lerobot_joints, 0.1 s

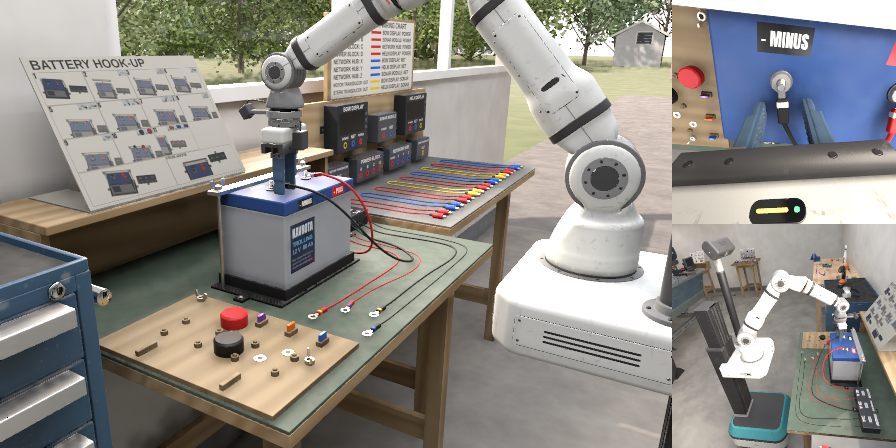R joints -10 33 91 0 56 -1, 630 98 218, 1 0 -100, 18 -98 0, 40. Torso joints 467. Base. Camera -48 1008 487, 50 -82 -30, -85 -52 1
{"j1.pos": -9.7, "j2.pos": 32.6, "j3.pos": 90.9, "j4.pos": 0.1, "j5.pos": 56.1, "j6.pos": -0.9, "grip.pos": 36, "t1.pos": 467.2, "forward.pos": 0.0, "left.pos": 0.0, "turn_left.pos": 0.0}

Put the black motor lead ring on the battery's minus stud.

{"j1.pos": -9.7, "j2.pos": 31.1, "j3.pos": 90.2, "j4.pos": 0.1, "j5.pos": 58.2, "j6.pos": -1.1, "grip.pos": 36, "t1.pos": 467.2, "forward.pos": 0.1, "left.pos": 0.0, "turn_left.pos": 0.0}
